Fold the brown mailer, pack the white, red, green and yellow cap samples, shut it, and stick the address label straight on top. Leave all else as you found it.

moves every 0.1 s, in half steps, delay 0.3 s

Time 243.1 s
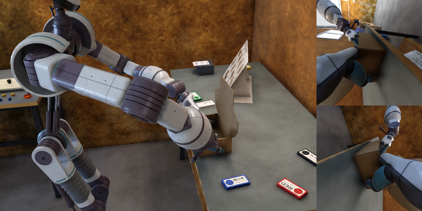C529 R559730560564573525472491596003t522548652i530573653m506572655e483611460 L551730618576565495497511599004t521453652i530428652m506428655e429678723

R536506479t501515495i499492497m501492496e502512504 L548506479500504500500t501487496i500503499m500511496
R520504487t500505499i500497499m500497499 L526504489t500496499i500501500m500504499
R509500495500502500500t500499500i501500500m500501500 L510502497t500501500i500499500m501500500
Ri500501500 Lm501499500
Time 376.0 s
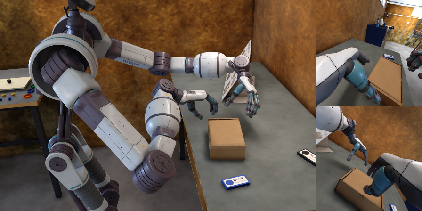C529 R543695583542590508590457508039t521528654i530587654m506587654e484681464 L586705606449575459438500578119t522513652i533374655m509370654e490666676

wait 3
R511500483497492504500t500504500i500498500m500498500 L484494526502494495500t500492502i500500499m500502500
R523500463494482506500t500506500i500495500m500496500 L466488556503488489500t500489501i500503499m500506500
R535496443491472509500m500496500e490428408 L447482584505482484500t500487501i500506499m500509500
R536496436490464512500t500501499i500499500m500499500e485414399 L436478593503480480500t500488500i500507499m500511500
R544494429490462512500t501507498i500497499m500498499e483406398 L432474599502478478500t499489500i501508499m500511500
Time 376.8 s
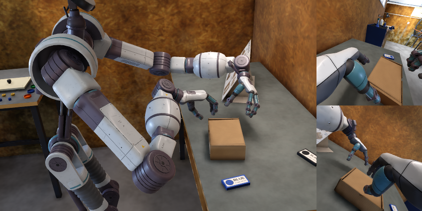C529 R544695583541591508590458509038t521529654i530587654m506587654e483680463 L585704607450576459437501578119t522512652i533376655m509370654e489667678

R545498427490462512500t500501500i500499500m500499500e478408407 L430476598503478480500t499489500i501509500m500511500
R548496427492462511500t500502500i500498500e479408418 L433476596503480480500t500489500i500510500m500511500
R548496427492462511500t501508498i500494499m500497500 L435478600503480480500t500489500i500510500m500511500e380476593
R546498428491462514500t502518495i500488497m500494498 L436484602503480480500t500490500i500511500m500511500e378470585
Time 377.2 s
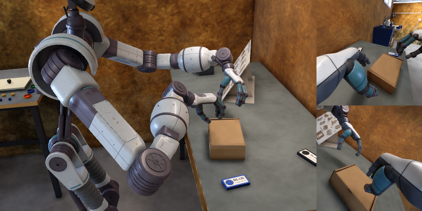C529 R550695571533594509588466532029t521534653i530583654m506583654e481665445 L574700625466583456427507568092t522496653i533384655m509383654e468669700

R546496428491462514500t500498500i500501500m500501500 L439484602503480480500t500491500i500511500m500511500e378462578
R546494428491462514500t499491502m500501501 L444486604503480480500t500492500i500511500m500511500
R546498428490462512500 L447492605504478482500t500492500i500511500m500511500
R547494430492462511500 L453496608503478480500t500492500i500511500m500511500
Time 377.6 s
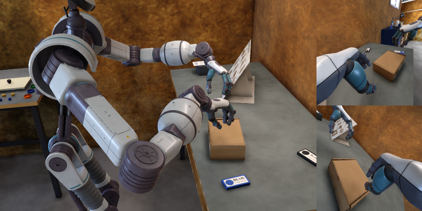C529 R559695557524597510579475556014t523544651i530576653m506580653e478648431 L562696645486588455420516557066t521483653i534397655m509396654e444665720

R547496430490462512500 L456498609503480480500t500491500i500510500m500511500
R546496433491462514500 L460504609504480482500t500497500i500505500m500505500
R545496435490464512500 L466506606504480482500t500497500i500504500m500504500e416428533
R542498442492468511500 L474512600504482482500e433432527
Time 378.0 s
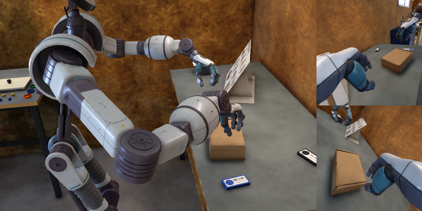C529 R567694543514599508563485576025t522535653i530581654m506581654e477635426 L553694666505590457415527546043t521474653i534411655m509410655e420656733

R536498449491470509500 L479512593505484484500t501491498i499505499m500505499e443452516
R530500455493474508500 L480516590504484486500t500498500i500501500m500501500e451480506
R525496466495480507500 L482514591503484485500i500499500e449502498
R516498475496486505500 L482514593503484485500
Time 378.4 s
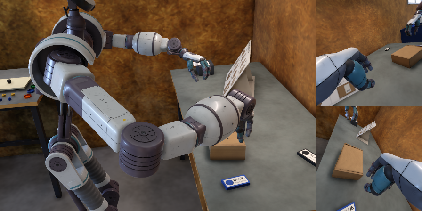C529 R575693530506600504544494590026t521535653i530581654m506581654e480631427 L547694687523589461414537535031t521469653i534417655m509417655e403642739

R507500487496492505500 L480518599505482484500t500501500i500499500
R503500494 L480518608504480482500
L480518612506480481500e449578464
R500502500500500500500 L479520615506480481500e458580459
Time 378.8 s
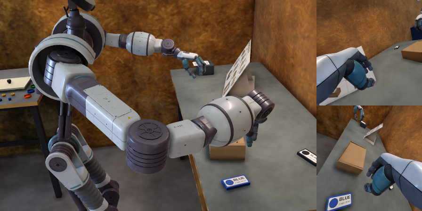C529 R580693522501600501530499595026t521535653i530581654m506581654e484631430 L544697705536587466415546526028t521466653i534418655m509418654e393642739

L480518612506480481500e468580456
R500500500 L479522611504480482500e479584452
L481522610504480482500e490582451
L483520613506478481500e502578452
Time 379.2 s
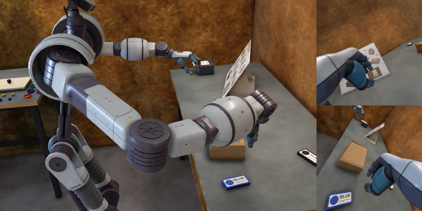C529 R580693521500600500529500596026t521535653i530581654m506581654e485631431 L541700728551582474419556517028t521467653i534418655m509418654e383656733

L482520611506478481500e512574451
L482522611506480481500e524570451
L484518610505480479500e536564456
L484522610506480481500
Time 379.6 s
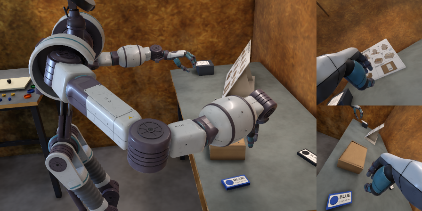C529 R580693522500600500529500596026t521535653i530581654m506581654e485631431 L538703751564575484425566508028t521467653i534418655m509418654e380673723

L484520606504478482500
L487516600504480482500
L490514580504484486500e550522483
L494510557504488491500e537508494
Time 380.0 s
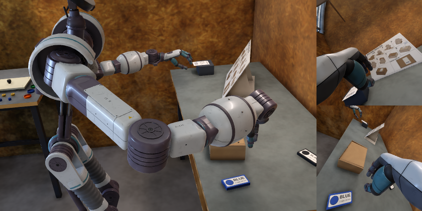C529 R580693522500600500529500596026t521535653i530581654m506581654e485631431 L534707774575566495434575501028t521467653i534418655m509418654e386686714

L498504530
L499502512
L501498502500498500500
L500498500
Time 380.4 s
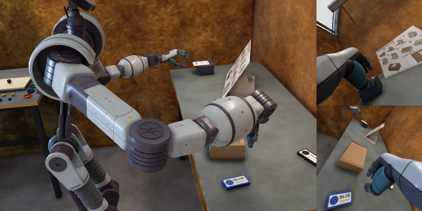C529 R580693522500600500529500596026t521535653i530581654m506581654e485631431 L533710791581558505442582496028t521467653i534418655m509418654e396691710

hold
L500500500
hold
hold
